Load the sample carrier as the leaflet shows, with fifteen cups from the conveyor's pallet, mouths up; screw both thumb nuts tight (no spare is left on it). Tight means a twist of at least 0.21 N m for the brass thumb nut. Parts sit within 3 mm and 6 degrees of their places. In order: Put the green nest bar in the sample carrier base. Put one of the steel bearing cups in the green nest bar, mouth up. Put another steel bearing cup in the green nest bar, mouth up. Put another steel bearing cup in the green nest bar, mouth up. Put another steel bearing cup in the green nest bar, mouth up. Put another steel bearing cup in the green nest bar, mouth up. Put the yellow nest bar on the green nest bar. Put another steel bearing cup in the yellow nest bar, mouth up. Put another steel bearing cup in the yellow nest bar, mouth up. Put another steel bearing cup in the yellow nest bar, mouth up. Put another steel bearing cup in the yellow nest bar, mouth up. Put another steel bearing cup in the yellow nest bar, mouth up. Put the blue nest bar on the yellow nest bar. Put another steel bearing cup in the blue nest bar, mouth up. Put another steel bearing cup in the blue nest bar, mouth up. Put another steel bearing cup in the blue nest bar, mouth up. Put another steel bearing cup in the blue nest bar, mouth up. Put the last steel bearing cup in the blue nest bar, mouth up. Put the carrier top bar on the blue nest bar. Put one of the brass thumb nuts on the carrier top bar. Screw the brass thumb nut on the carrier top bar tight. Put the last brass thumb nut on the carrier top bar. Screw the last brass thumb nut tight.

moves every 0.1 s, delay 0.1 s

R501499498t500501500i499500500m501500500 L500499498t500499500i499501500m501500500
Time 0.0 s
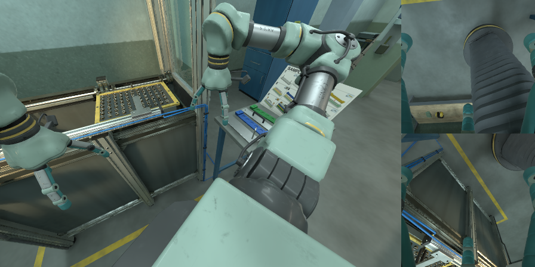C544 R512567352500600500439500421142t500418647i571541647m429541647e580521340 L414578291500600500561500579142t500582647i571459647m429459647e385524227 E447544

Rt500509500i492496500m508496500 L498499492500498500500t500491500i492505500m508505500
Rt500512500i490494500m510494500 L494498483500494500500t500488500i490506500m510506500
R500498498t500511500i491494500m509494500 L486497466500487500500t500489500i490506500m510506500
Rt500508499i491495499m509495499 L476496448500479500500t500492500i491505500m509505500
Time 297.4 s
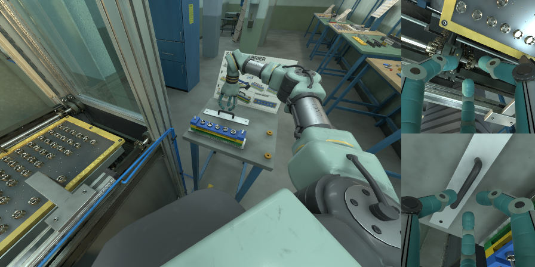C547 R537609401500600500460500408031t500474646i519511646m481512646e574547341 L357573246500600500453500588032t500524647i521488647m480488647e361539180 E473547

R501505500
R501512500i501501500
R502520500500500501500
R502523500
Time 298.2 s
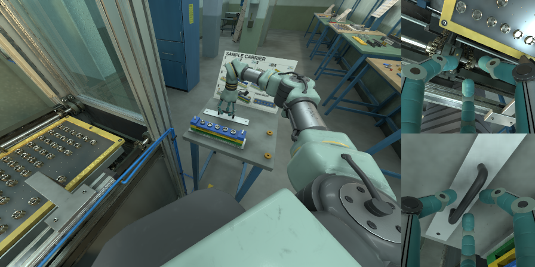C547 R537618402500600500460500408034t500475647i522513646m479513647e573552341 L357573246500600500453500588032t500524647i521488647m480488647e361539180 E473547

hold
hold
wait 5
Rt500508500i493496500m507495500
Rt500502499i498499499m503498499
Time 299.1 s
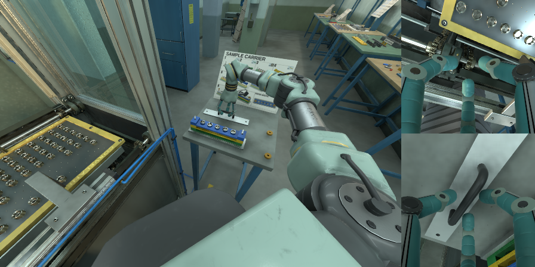C547 R537618402500600500460500408034t500475647i522513646m479513647e573552341 L357573246500600500453500588032t500524647i521488647m480488647e361539180 E473547

Rt500508497i490494496m511494495
Rt500505500i496498500m505497500
Rt500503501i498499501m502499501
Rt500496502i500500502m495502502
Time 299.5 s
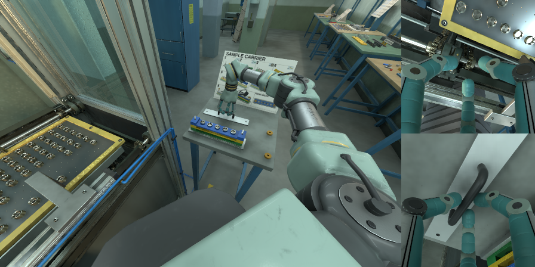C547 R537618402500600500460500408018t500482646i514509645m487508645e573552341 L357573246500600500453500588032t500524647i521488647m480488647e361539180 E473547

Ri498498501
Rt500505498i496497498m505497498
Rt500514494i487492492m516491492
Rt500521491i480488486m525486486
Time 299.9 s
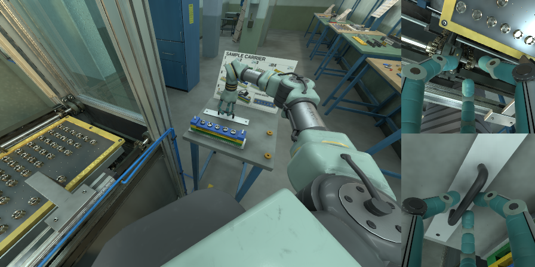C547 R537618402500600500460500408018t500482646i513508646m485508646e573552341 L357573246500600500453500588032t500524647i521488647m480488647e361539180 E473547

Rt500519490i481488486m520487486
Rt500518491i486489490m515488489
R500498498i486489490
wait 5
R501494499
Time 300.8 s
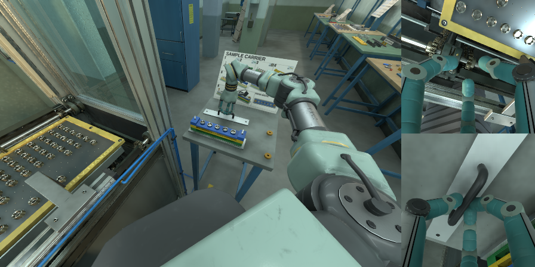C547 R537619402500600500460500408006t500484646i506506643m495506643e573552341 L357573246500600500453500588032t500524647i521488647m480488647e361539180 E473547

R501488499
R501480499
R500471499
R500467499
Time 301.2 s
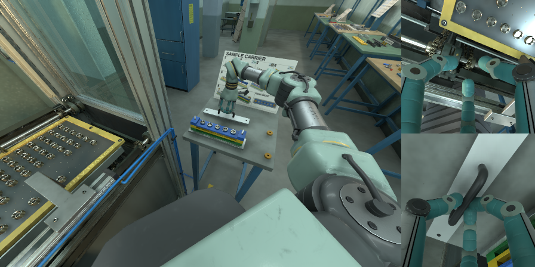C547 R537615402500600500460500408006t500484646i506506643m495506643e574551341 L357573246500600500453500588032t500524647i521488647m480488647e361539180 E473547

R500469498
R501476499
hold
R501493499
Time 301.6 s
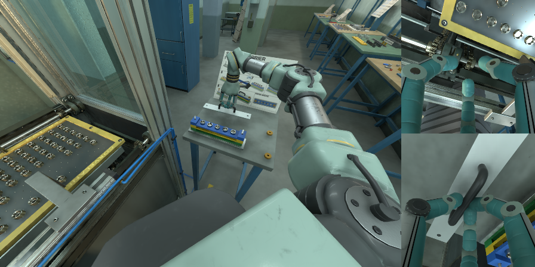C547 R537607402499600500460500408006t500484646i506506643m495506643e574546341 L357573246500600500453500588032t500524647i521488647m480488647e361539180 E473547

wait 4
R500497498
hold
hold
hold
R498492493
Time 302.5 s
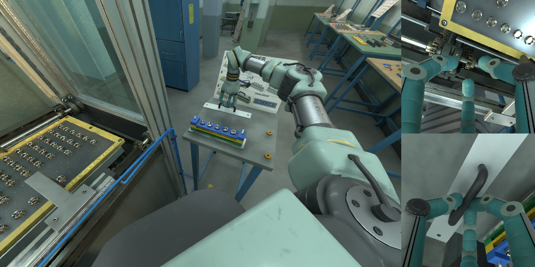C547 R537606402500600500460500408006t500484646i506506643m495506643e574546341 L357573246500600500453500588032t500524647i521488647m480488647e361539180 E473547

R495486485500501500500
R489475472
R484466460501501499500
R478458449501501499500
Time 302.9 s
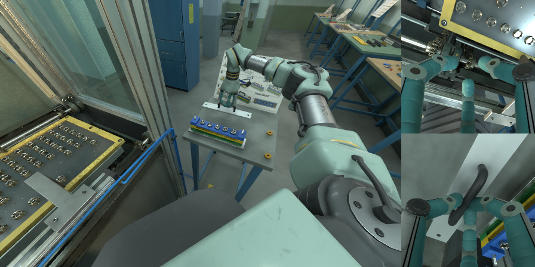C547 R534602397500600500460500408006t500484646i506506643m495506643e576544340 L357573246500600500453500588032t500524647i521488647m480488647e361539180 E473547

R475455442502502499500
R473461436
R472471433
R475484439500501499500
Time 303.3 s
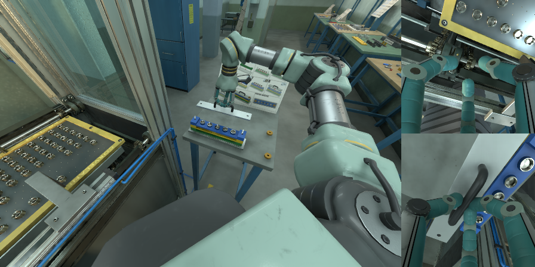C547 R526589379501600503458503409006t500484646i506506643m495506643e583538337 L357573246500600500453500588032t500524647i521488647m480488647e361539180 E473547

R480494450
R487501468
R493505482
R497507492499500499500
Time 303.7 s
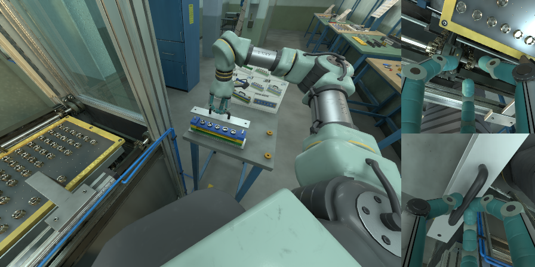C547 R520587364502600503458504410006t500484646i506506643m495506643e584537337 L357573246500600500453500588032t500524647i521488647m480488647e361539180 E473547

R499508496
R500505498
hold
hold
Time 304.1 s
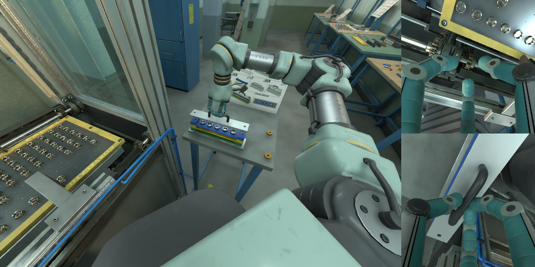C547 R519590363503600502457503410006t500484646i506506643m495506643e583539337 L357573246500600500453500588032t500524647i521488647m480488647e361539180 E473547

hold
hold
hold
R501498500
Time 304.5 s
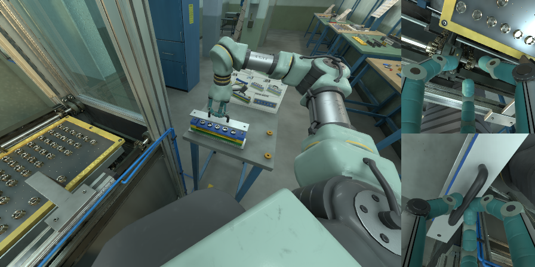C547 R519590363503600502458503410006t500484646i506506643m495506643e583539337 L357573246500600500453500588032t500524647i521488647m480488647e361539180 E473547

R501499500
hold
hold
hold
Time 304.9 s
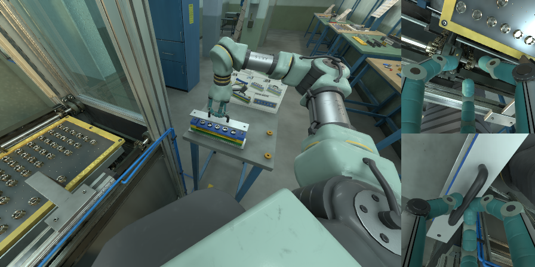C547 R519590363503600502458503410006t500484646i506506643m495506643e583539337 L357573246500600500453500588032t500524647i521488647m480488647e361539180 E473547

R501500499
R501503500501500500500
R502505500
R502505500502500500500
R501504499
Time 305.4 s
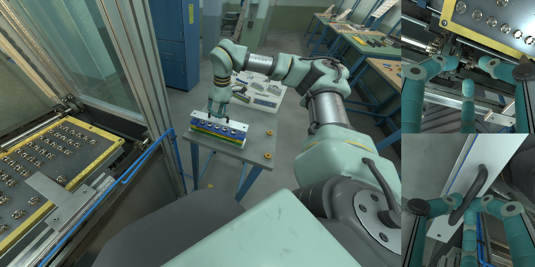C547 R519592363503600503458504410006t500484646i506506643m495506643e583539337 L357573246500600500453500588032t500524647i521488647m480488647e361539180 E473547

R501502499
R501501498
R501500498
R501500498500499500500
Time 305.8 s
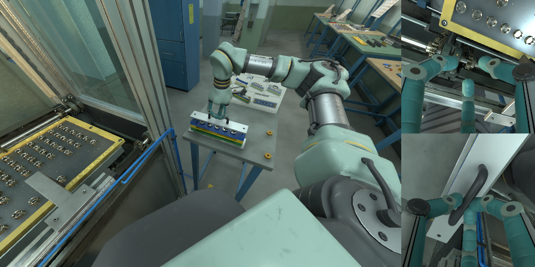C547 R519593363503600504458505410006t500484646i506506643m495506643e584540337 L357573246500600500453500588032t500524647i521488647m480488647e361539180 E473547

R502500499
R502500500
R501500501500500500500
R500500501
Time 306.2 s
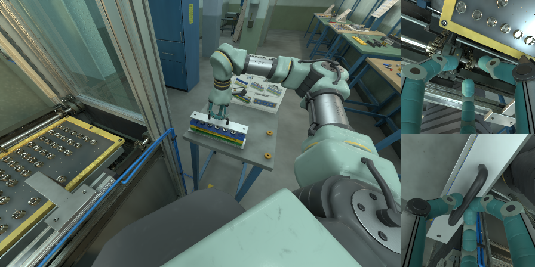C547 R519594363503600504458505409006t500484646i506506643m495506643e584541337 L357573246500600500453500588032t500524647i521488647m480488647e361539180 E473547

R499500501500501500500
R499501499
hold
hold
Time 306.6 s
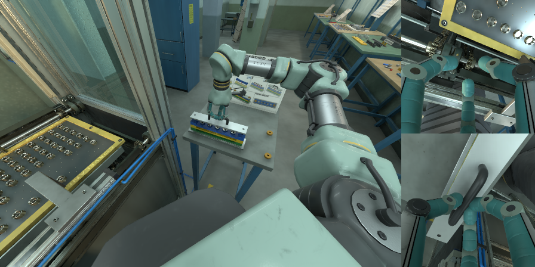C547 R519595364503600504457505410006t500484646i506506643m495506643e584541337 L357573246500600500453500588032t500524647i521488647m480488647e361539180 E473547

R501498497
R502498498
R503498498
R502498499
